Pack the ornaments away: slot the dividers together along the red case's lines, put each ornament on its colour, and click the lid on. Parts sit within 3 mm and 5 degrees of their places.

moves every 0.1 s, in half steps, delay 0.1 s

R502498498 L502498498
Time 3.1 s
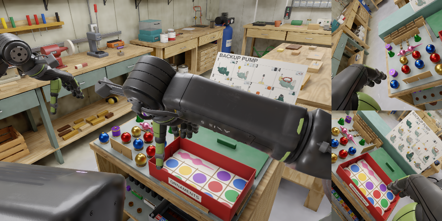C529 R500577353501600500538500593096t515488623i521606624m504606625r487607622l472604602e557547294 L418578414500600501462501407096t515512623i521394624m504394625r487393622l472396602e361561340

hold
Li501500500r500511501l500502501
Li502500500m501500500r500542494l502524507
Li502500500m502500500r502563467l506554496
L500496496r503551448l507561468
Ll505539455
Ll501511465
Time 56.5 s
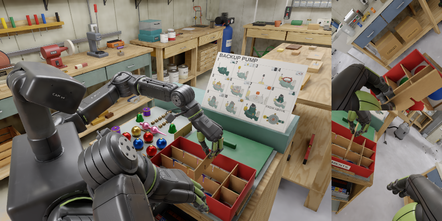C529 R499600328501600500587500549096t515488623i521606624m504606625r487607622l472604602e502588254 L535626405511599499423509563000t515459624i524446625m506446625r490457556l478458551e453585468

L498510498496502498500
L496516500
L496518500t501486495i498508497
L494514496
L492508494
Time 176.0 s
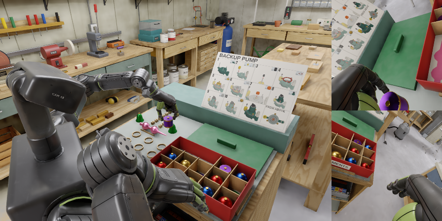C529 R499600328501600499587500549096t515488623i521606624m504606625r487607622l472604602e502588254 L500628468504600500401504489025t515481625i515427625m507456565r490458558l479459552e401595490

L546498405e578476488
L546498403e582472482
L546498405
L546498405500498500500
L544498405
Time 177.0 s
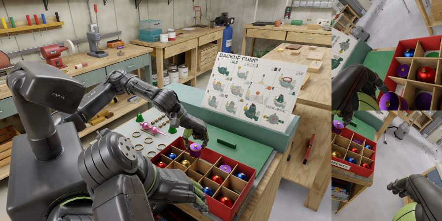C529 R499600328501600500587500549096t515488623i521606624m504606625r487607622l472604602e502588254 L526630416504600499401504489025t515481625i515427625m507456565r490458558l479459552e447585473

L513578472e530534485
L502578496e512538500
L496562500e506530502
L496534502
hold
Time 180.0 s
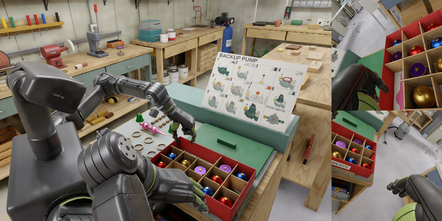C529 R499600328501600500587500549096t515488623i521606624m504606625r487607622l472604602e502588254 L514632435505600501404505527028t515483625i515423625m507457573r490461563l478461559e426592485

L448498583502538500500r500499501
L448500583502538500500r500499501e436520513
L450500583504540500500r500499501e450512507
L450498581504540500500
L450498581502538500500r500500501
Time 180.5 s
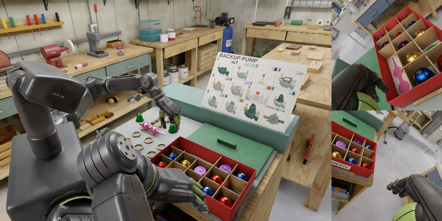C529 R499600328501600500587500549096t515488623i521606624m504606625r487607622l472604602e502588254 L500632457505600501419504558028t515483625i515423625m507457574r490460565l479461559e408599490

L450498583502538500500
L450502583504540500500
L450508583504538500500
L450518581504538500500e494504500
L457536569504532500500e494502500
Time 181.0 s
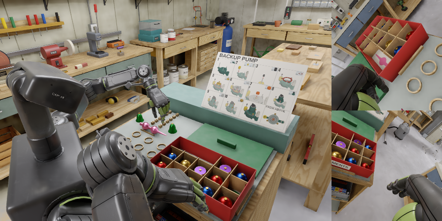C529 R499600328501600500587500549096t515488623i521606624m504606625r487607622l472604602e502588254 L486633480506600502444502583028t515483625i515423625m507457574r490460566l479461559e402602490

L475552543502520500500e496510500
L490556520502510500500e500518502
L498532504
hold
hold
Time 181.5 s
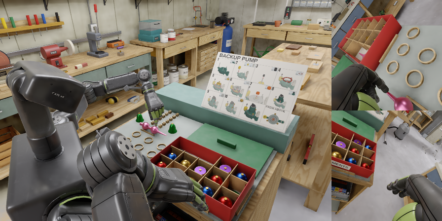C529 R499600329501600500587500549096t515488623i521606624m504606625r487607622l472604602e502588254 L480644490507600502459501591028t515483625i515423625m507457574r490460566l479461559e401605490

hold
hold
hold
L502498496
hold
hold
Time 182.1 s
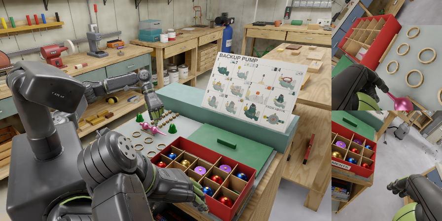C529 R499600328501600500587500549096t515488623i521606624m504606625r487607622l472604602e502588254 L480644490507600503458500591028t515483625i515423625m507457574r490460566l479461559e401605490

hold
L498524498t500502500i500498500
L498548498
L500552500
L500538500
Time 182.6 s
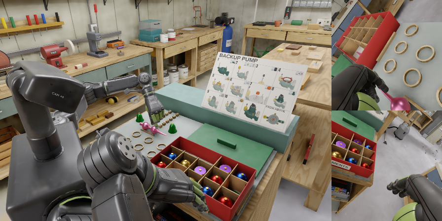C529 R499600328501600500587500549096t515488623i521606624m504606625r487607622l472604602e502588254 L480649490507600503459500591030t515484625i515422625m507457574r490460566l479461559e400607490

L500520500
hold
hold
hold
Lt500494500i500505500
hold
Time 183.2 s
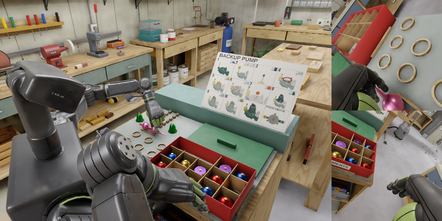C529 R499600328501600500587500549096t515488623i521606624m504606625r487607622l472604602e502588254 L480655490507600503459500591031t515485625i515422625m507457574r490460566l479461559e400608490

Li500505500
Lt500495500i500505500
Lt500500499i500503500
Lt501495499i501505499r500500499
Lt501489498i502510498m500500497r500500497l500500498
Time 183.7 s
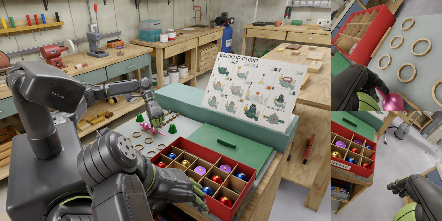C529 R499600328501600500587500549096t515488623i521606624m504606625r487607622l472604602e502588254 L480655490507600503458500591023t515479625i515427626m507457574r490460566l479461559e400608490

Lt501485497i502514497l501500497
L498484498m500500497r500500497
L498454498t501485497i501514497m500500497r500500497l501499497
L500424500m500500497r500500497
L500404500500500502500m500500497r500500497l500500498e512468498
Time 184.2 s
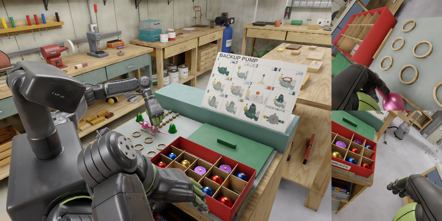C529 R499600329501600499587500549096t515488623i521606624m504606625r487607622l472604602e502588254 L480651490507600503458500591020t515477624i515428625m507457570r491460562l479461556e400607490

L514408482m500500497r500500497l500500498e520468498
L539434451e538476499
L560464429m500500497r499499498l500499498e550486497
L570484419e556488495
L572494418e560490491
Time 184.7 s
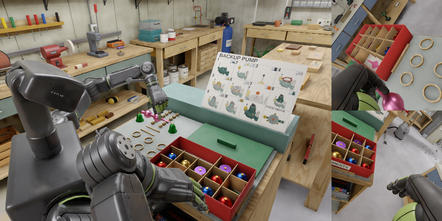C529 R499600328501600500587499549096t515488623i521606624m504606625r487607622l472604602e502587254 L488632481506600503458500591020t515477624i515428625m507456566r491460558l479460553e408601490

L570496415m500499498r500499499l500499499
L568500417
L568496417
L570500417m500499499r500499499l500499499e567490477
L570500419
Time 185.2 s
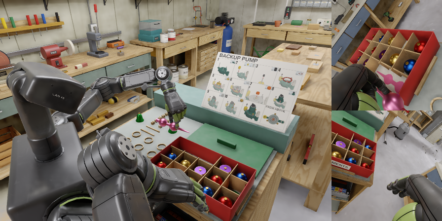C529 R499600328501600499587500549096t515488623i521606624m504606625r487607622l472604602e503588254 L507631459506600502459500591021t515477624i515428625m507455563r490459557l478459552e426599487

L570500419
L568504417r499499499
L558510427e563498463
L543520449e541502473
L525518471
